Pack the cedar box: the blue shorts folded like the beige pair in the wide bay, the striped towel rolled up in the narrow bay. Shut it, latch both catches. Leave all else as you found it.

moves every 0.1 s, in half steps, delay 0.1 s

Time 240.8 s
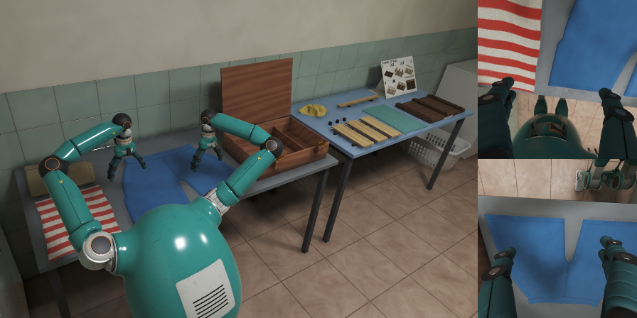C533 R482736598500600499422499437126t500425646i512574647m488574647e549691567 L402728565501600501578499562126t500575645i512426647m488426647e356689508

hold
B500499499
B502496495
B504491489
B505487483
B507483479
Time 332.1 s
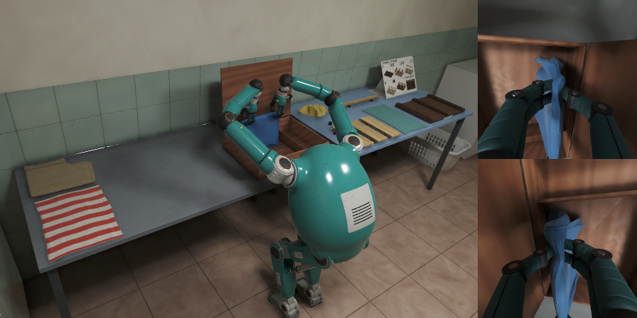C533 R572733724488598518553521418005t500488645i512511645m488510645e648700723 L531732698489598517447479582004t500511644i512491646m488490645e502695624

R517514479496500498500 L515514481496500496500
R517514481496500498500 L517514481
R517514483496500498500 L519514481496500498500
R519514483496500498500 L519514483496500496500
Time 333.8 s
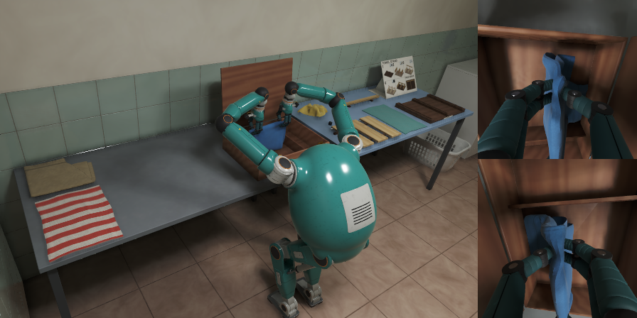C533 R581740714492599512554514417005t500489645i512511645m488510645e655703725 L540739688493599511446487583003t500511644i512491646m488490646e501697623

R504502496 L504502496
R509508489498500498500 L507506489e500494494
R513512485 L513510485498500498500
R517514481498500498500 L517514481
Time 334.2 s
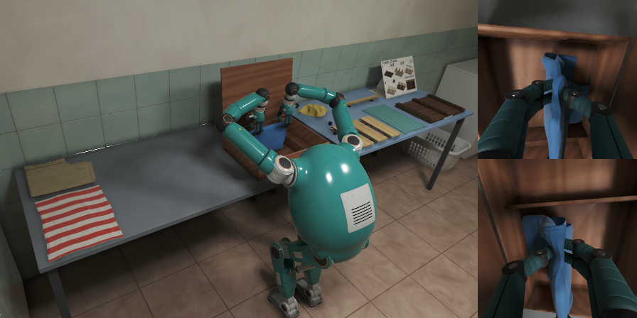C533 R583742712493599511554513417005t500489645i512511645m488510645e656704726 L542740686493599510446488584003t500511644i512491646m488490646e500696622

R519516479496500498500e516500501 L517516479496500498500
R517516481496500498500 L517516479496500498500
R515516481496500498500 L517516479
R515516479 L517516479498500498500
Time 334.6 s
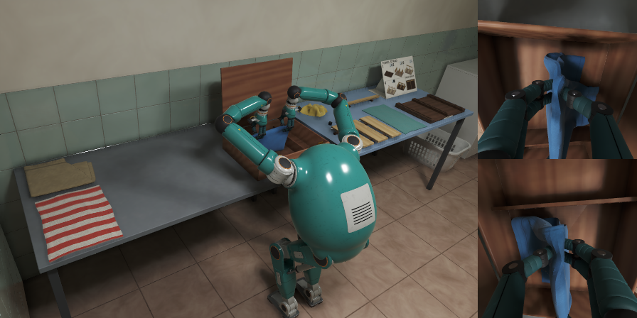C533 R587746708494600508554510416005t500489645i512511645m488510646e659704726 L546744681494599508446490584003t500511644i512491646m488490646e500697621

R517518479498500498500 L515518479496500496500
R515518481496500496500 L515518479
R513518481 L515518479496500498500
R513518479496500498500 L515516479496500498500
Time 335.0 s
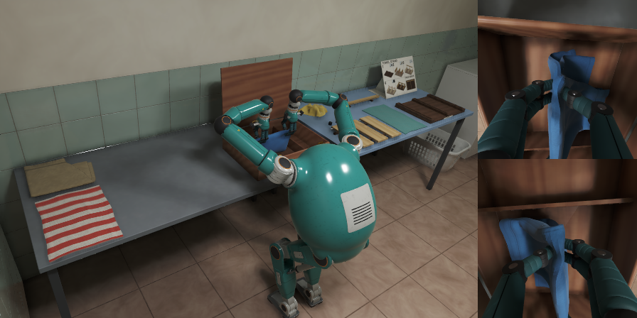C533 R590750703496600506554507416005t500489645i512511645m488510646e660706727 L549748677496600506446493584003t500511644i512491646m488490646e499698621

R515518479496500498500 L513518479496500496500
R515518479496500496500 L513518481496500496500
R513518481 L513520481
R511520481496500498500 L513520479496500498500
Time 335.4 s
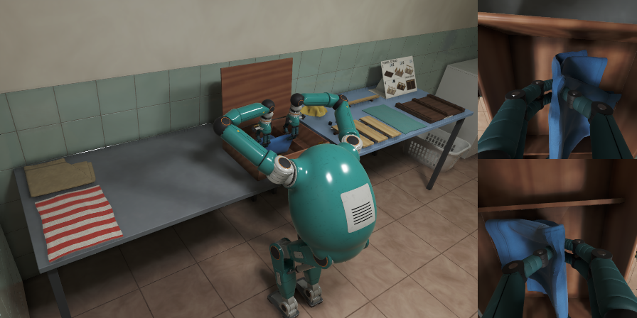C533 R593754699498600504554504416005t500489645i512511645m488510646e661707727 L552752672498600503446496584003t500511644i512491646m488490646e498700620

R513520481496500498500 L513520479496498496500e498502496
R513520481496500496500t500525486 L513520481496500496500e498500496
R511520481496500496500 L511518483496500498500
R509516485496500498500 L509516485496500498500
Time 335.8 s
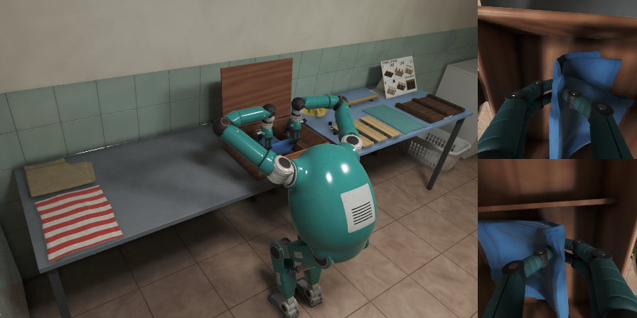C533 R596758694500600501554501416005t500489645i512511645m488510646e661709728 L555757668499600500445499584003t500511644i512491646m488490646e498700620

R505510492 L505510492
hold
L500500498
hold
hold
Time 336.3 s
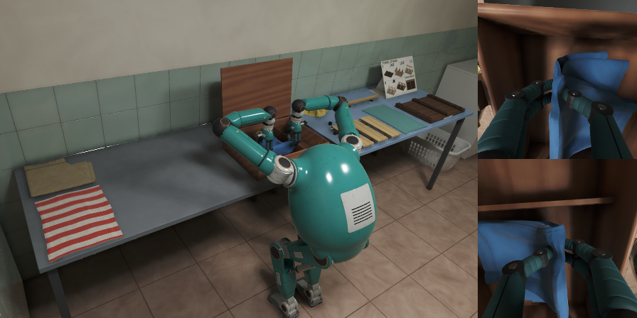C533 R596760693500600500554500416005t500489645i512511645m488510646e662710728 L556758667500600499446500584003t500511644i512491646m488490646e497701620

R506506494e502496498 L504506494
R509514487e506498500 L507512487
R509516485 L509514485
R507514487 L509516487500500498500
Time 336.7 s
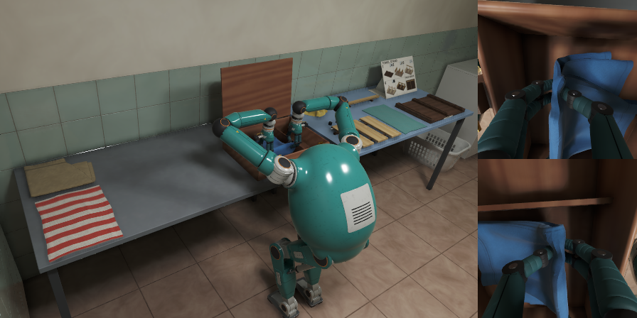C533 R598762691500600500554500416005t500489645i512511645m488510646e662710728 L557760665500600500446500584003t500511644i512491646m488490646e497701620

R507516487 L509518487
R507518487 L507516487
R507518489 L505516490
R505518490498500500500 L505518490
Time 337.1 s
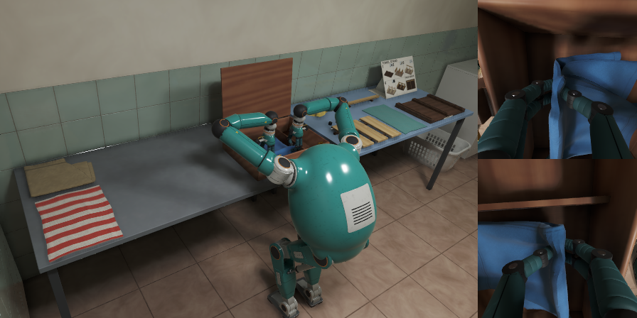C533 R599766689500600500554500416005t500489645i512511645m488510646e662711728 L559764662500600500446501584003t500511644i512491646m488490646e497703620

R505518492496500498500 L505518490498500498500
R505518492496500496500 L505518492496500496500
R506520494494500496500 L506520494494500496500
R504520494494500496500 L506520494494500496500
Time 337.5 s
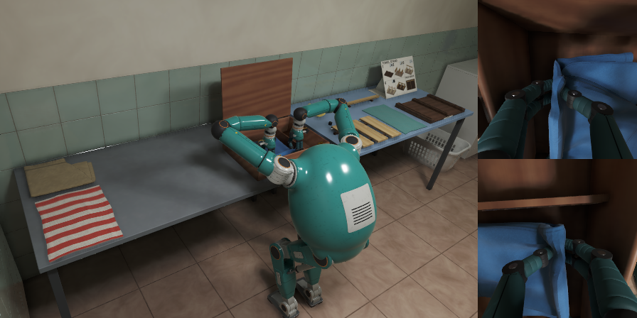C533 R601770687502600497554496416005t500489645i512511645m488510646e662714729 L560768660502600497446504584003t500511644i512491646m488490646e496705621

R502512496 L504512496
L500504498
hold
hold
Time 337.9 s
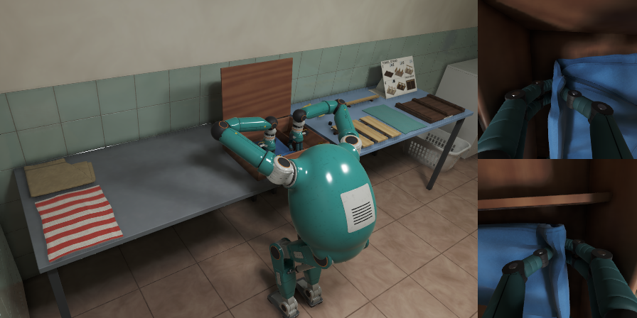C533 R601772686503600495554494416005t500489645i512511645m488510646e662715729 L560770660503600496446505584003t500511644i512491646m488490646e496706621

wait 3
R500500502t500520489i500487494m500485493 L500498502t500481490i500515493m500514493
R500498504t500505496i500498498m500498498 L498498502t500496497i500501498m500501498
Rt500490500i500510500m500510500 L498498502t500510501i500489500m500489500
R498498502t500486501i500512501m500513501 Lt500514501i500486500m500487500
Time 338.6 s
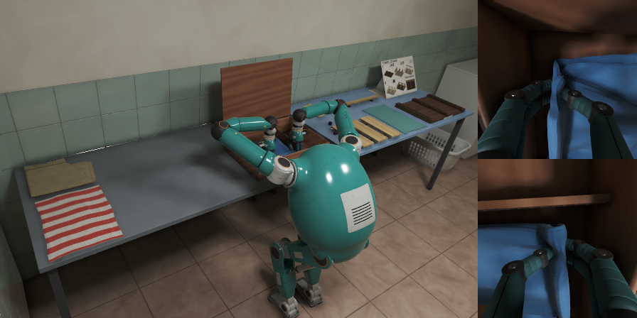C533 R601771687503600495554494416009t500487644i512514645m488513646e662715729 L560770660503600495446505584008t500513644i512488646m488487646e496706621

R498500502502500500500t500485501i500513501m500514501 L500498502t500515502i500485501m500487501
R498500502t500491501i500507501m500508501 Lt500509501i500491501m500492501
Rt500497500i500502500m500503500 L498500502t500503500i500497500m500498500
Lt500499500
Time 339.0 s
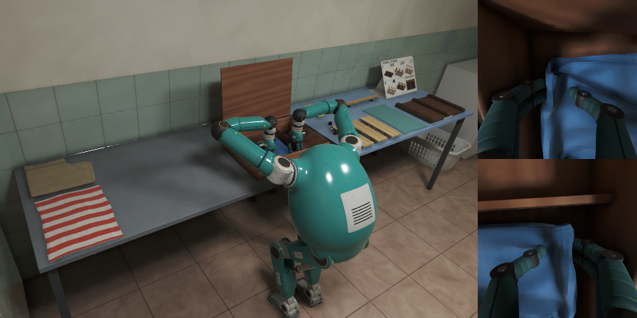C533 R600771687503600496554495416034t500474645i512525646m488525647e662715729 L560770661503600495446506584034t500526645i512475647m488475647e496706621

Rt500502500i500499500m500498500 Li500501500
Rt500505499i500496499m500495499
Rt500501500i500499500m500499500
hold
Rt500498501i500501501
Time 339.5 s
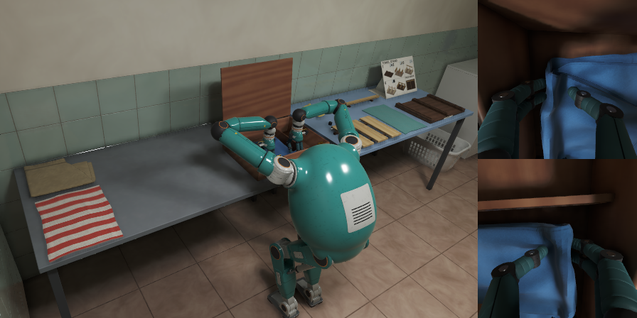C533 R600771687503600496554495416030t500476645i512523646m488523646e662715729 L560770661503600495446506584032t500525645i512476647m488476646e496706621

R500490500 L500490500
R500472500 L500472502502502502500
R500456502500500502500e507470491 L500456502
R500444502502500502500 L500444502502500502500
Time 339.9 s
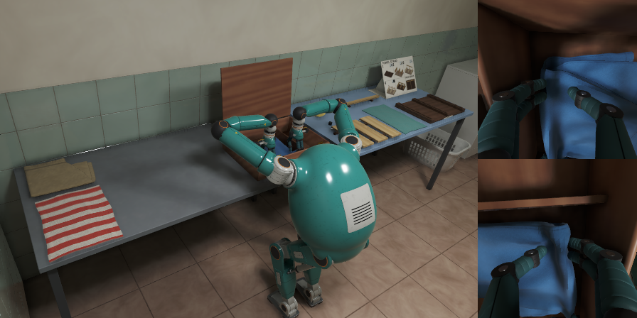C533 R600766687502600496554495416032t500475646i512524647m488524647e663711728 L559764661502600496446504584032t500525645i512476647m488476646e496703620

R498436502502500502500 L498438504e509468487
R494434504502500502500 L494436504502500502500
R493436509 L493436509502500504500
R489436511502500502500 L489436513
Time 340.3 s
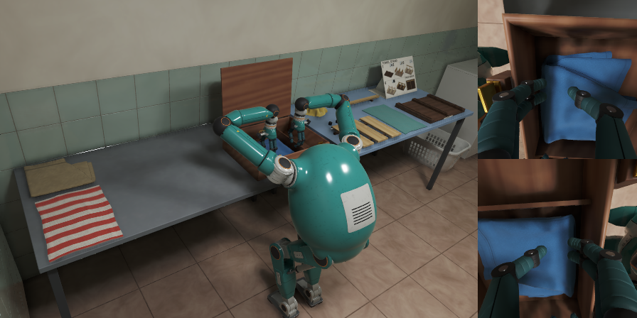C533 R599751689501600498554498416032t500475646i512524647m488524647e663705726 L559750662501600498446502584032t500525645i512476647m488476646e498697618

R485438513504500502500 L485440515502500502500
R481442515506500502500 L481442517504500502500
R477448520506500502500e485474489 L475448522506500504500
R472450528506500504500e485476489 L472452528508500505500
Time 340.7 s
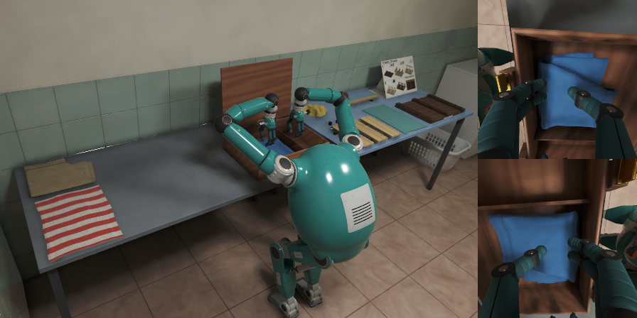C533 R595739692499600501554501416032t500475646i512524647m488524647e660699724 L554737666499600501446499584032t500525645i512476647m488476646e500693616

R470458530506500506500e485482491 L470458530506500506500
R472468526506500504500 L472468528506500504500
R481480519506500502500 L481480519504500504500
R491492509 L491492509
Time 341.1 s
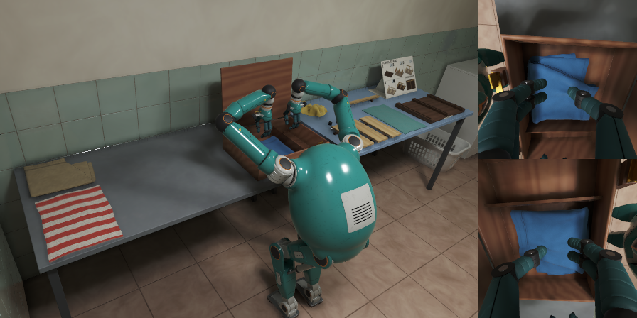C533 R589731698497600505554506416032t500475646i512524647m488524647e656696722 L549730672496600506446493584032t500525645i512476647m488476646e500692616

hold
hold
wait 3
B500501500
B499503501
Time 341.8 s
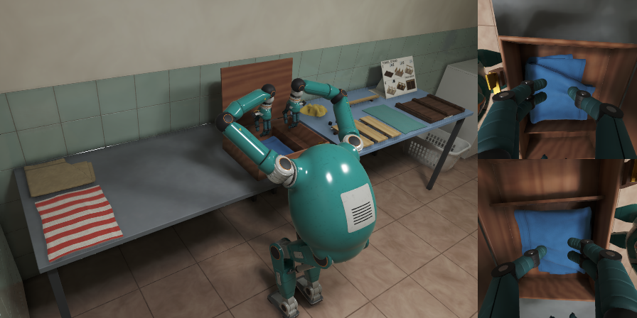C533 R589731698496600506554507416032t500475646i512524647m488524647e656696722 L548730672496600506446493584032t500525645i512476647m488476646e500692616

B498506501
B498508502
B498510502
B498511502
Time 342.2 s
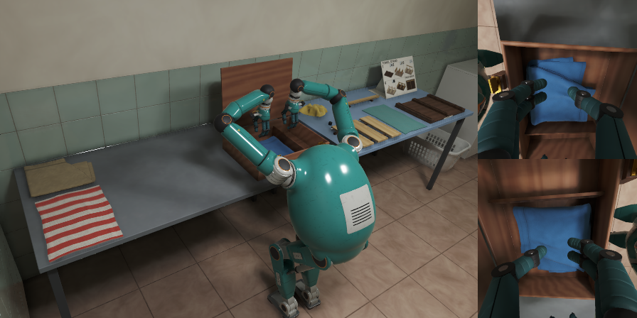C533 R586731695496600506555507417032t500475646i512524647m488524647e653696720 L546730669496600506446493584032t500525645i512476647m488476646e498692613

B497513503
B496515503
R500498498 B496517504
B496519504
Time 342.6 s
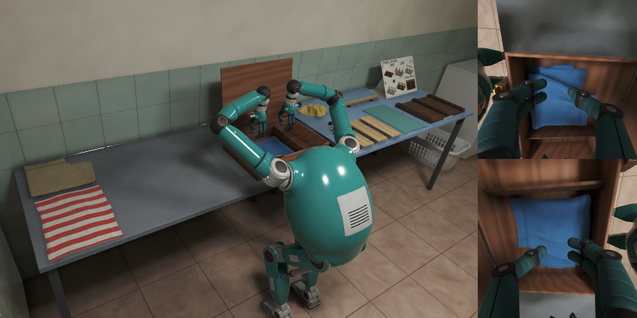C533 R580731690496600506556507417032t500475646i512524647m488524647e647696715 L540730663496600506445493583032t500525645i512476647m488476646e493692607

L500500500 B496520504
B495522504
B494524505
B494525506
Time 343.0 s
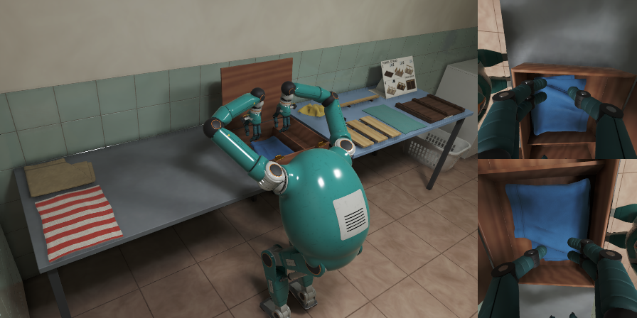C533 R572731683496600506557507418032t500475646i512524647m488524647e638696709 L532730655495600506444493583032t500525645i512476647m488476646e486692598

B494526506
B494528506
B493529506
B493531506
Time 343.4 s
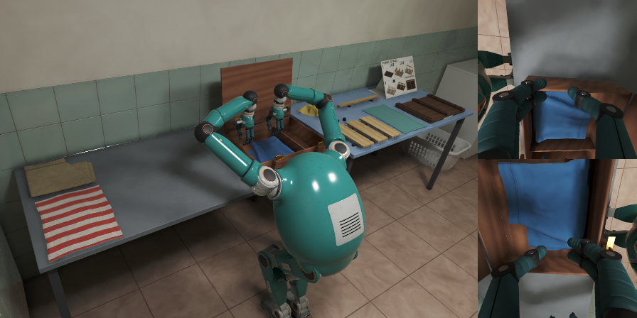C533 R562731673496600506558507419032t500475646i512524647m488524647e628696700 L522730645495600506443493582032t500525645i512476647m488476646e477692587

B493532506
B492533507
B492534508
B492535508
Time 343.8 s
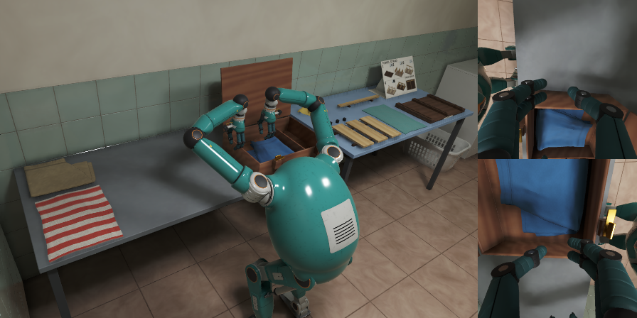C533 R550731661496600506560507420032t500475646i512524647m488524647e615696689 L511730632495600505441493580032t500525645i512476647m488476646e467692573

B492536507
B492537507
B491538508
B491538508
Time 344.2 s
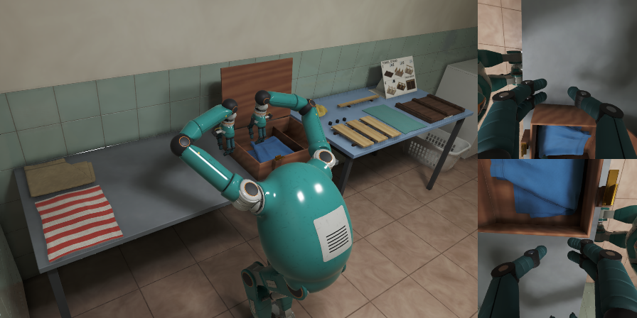C533 R536731647496600506562507422032t500475646i512524647m488524647e601696677 L498730617495600505439493579032t500525645i512476647m488476646e456692557

B491538508
B491539508
B491540509
B490540509
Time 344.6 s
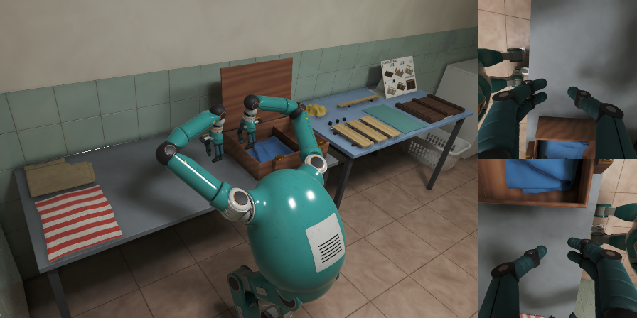C533 R523731632496600506564507423032t500475646i512524647m488524647e586696664 L486730601495600505437493577032t500525645i512476647m488476646e444692540

B490540508
B491540508
B491540508
B491540509
